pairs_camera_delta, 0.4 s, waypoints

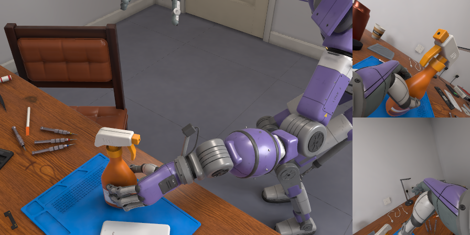R -57 -239 855, -31 91 -29, -93 -35 -11, 96, tips 15 -13 123, 21 106 124, 4 107 125, -13 107 121. L -130 143 868, -86 2 51, 40 -58 71, 45, tips 15 -14 125, 21 -74 125, 4 -73 125, -13 -72 121. Camera 748, 0 -77 -64

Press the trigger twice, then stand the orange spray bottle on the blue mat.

R: position x=+0 y=+0 z=+0 thumb thumb_x=+0 thumb_y=+0 thumb_z=+0 index index_x=+0 index_y=+0 index_z=+0 middle middle_x=+0 middle_y=+0 middle_z=+0 ring ring_x=+0 ring_y=+0 ring_z=+0 | L: position x=+0 y=-1 z=-1 rotation rx=+0.6 ry=+0.5 rz=+0.0 grip=+10 thumb thumb_x=+0 thumb_y=+6 thumb_z=+0 index index_x=+0 index_y=-7 index_z=+0 middle middle_x=+0 middle_y=-7 middle_z=+0 ring ring_x=+0 ring_y=-8 ring_z=+0
